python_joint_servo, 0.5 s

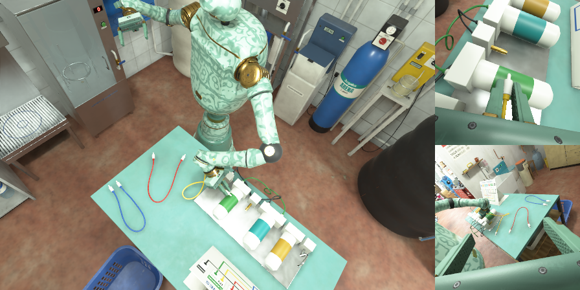R joints -9 57 36 125 -80 88 -51, 331 -286 436, 33 89 -31, 86 -41 -29, 110. L joints 39 65 -71 107 94 -141 31, 294 490 114, -23 67 -70, 93 36 4, 14. Torso joints 501. Base. Camera 636 741 1186, -36 -38 -85, -82 56 9
right.servo_j([-0.157, 0.994, 0.622, 2.190, -1.396, 1.530, -0.890])
right.gripper.move(0.110)
left.servo_j([0.684, 1.138, -1.240, 1.865, 1.649, -2.453, 0.534])
left.gripper.move(0.014)
torso.move(0.501)
base.move(0.000, 0.000, 0.000)

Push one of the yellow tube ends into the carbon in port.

right.servo_j([-0.156, 0.994, 0.621, 2.190, -1.396, 1.529, -0.889])
left.servo_j([0.430, 1.555, -1.350, 2.217, 0.793, -1.905, -0.004])
left.gripper.move(0.000)
base.move(0.000, 0.000, -0.001)
